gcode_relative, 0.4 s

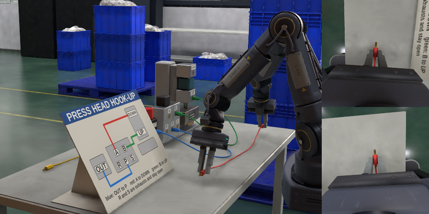R 326 -369 46, -3 -37 -93, -100 8 0, 14. L 392 293 46, 5 37 -93, 99 -13 0, 14. Camera -16 1720 569, 36 -91 -21, -93 -37 1

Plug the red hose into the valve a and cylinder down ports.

T1 G91 G1 X44.6 Y4.9 Z69.8 A0.5 B0.4 C12.1 S0.0
T2 G91 G1 X33.7 Y-45.3 Z71.9 A-0.2 B-0.6 C-12.1 S0.0
